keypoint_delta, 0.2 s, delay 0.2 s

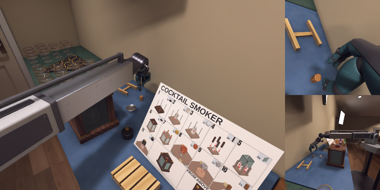R -22 499 818, 0 100 0, 13 0 99, 35, tips 15 22 122, 24 73 123, 6 73 123, -9 31 78, -18 32 70. Base. Camera 1457, -1 56 83, 100 2 0

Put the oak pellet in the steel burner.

R500514500501501496502501505t500499500i500500500m500500500r499500499l501500500
